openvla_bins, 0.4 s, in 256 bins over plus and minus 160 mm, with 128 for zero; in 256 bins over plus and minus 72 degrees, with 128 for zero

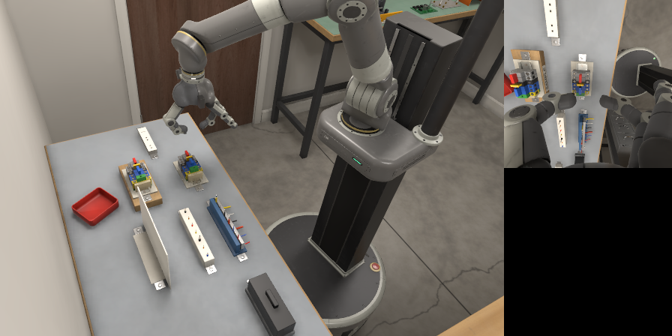R -173 -114 1211, -9 71 70, 88 -26 39, 38, tips 0 -31 158, 30 115 164, 0 29 160, -30 118 163. Camera 1831, 9 -71 -70

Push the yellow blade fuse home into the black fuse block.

131 114 124 128 128 128 67 128 128 128 128 131 126 128 128 128 128 130 126
